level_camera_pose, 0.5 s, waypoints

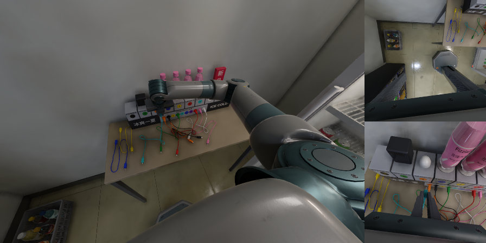R -128 525 504, -13 91 39, 95 1 31, 12. L -582 179 23, 9 99 -9, 88 -4 47, 128. Base. Head -27 50. Camera 684, 0 76 64, 100 0 0
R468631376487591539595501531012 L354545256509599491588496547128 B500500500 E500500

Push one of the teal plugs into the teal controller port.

R499643389488591539595500530000 L355545256508599491588497547128
